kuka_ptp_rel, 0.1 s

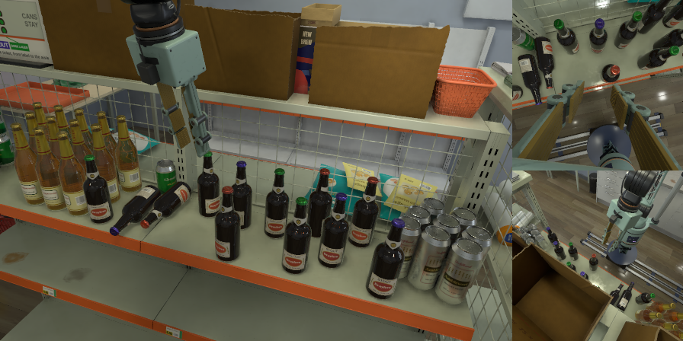R joints 28 7 101 -6 59 25, 602 -342 1329, 16 -19 -97, -77 -63 0, 52. Torso joints 91. Base. Camera -146 -315 1668, 85 -20 -49, -21 -98 4

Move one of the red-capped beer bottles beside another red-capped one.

PTP_REL {A1 1.60, A2 0.73, A3 1.42, A4 0.74, A5 -3.55, A6 -3.44}
GRIP(52.8)
